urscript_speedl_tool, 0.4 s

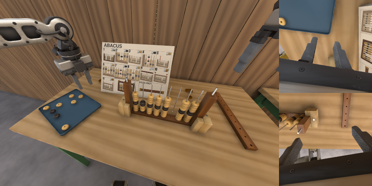R 337 115 239, 0 100 0, 100 0 -2, 110. L -249 247 349, 0 100 0, 64 0 77, 36. Base. Head 1 41. Camera 401, 0 66 76, 100 0 0

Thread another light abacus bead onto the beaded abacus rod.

speedl(in_tool([0.000, 0.000, 0.000, 0.00, 0.00, 0.00]), a=5) # right
rq_move(0) # right
speedl(in_tool([0.177, -0.098, 0.116, 0.00, 0.00, 0.00]), a=5) # left
rq_move(171) # left
set_base([0.000, 0.000, 0.000])
set_head([0.00, 0.00])
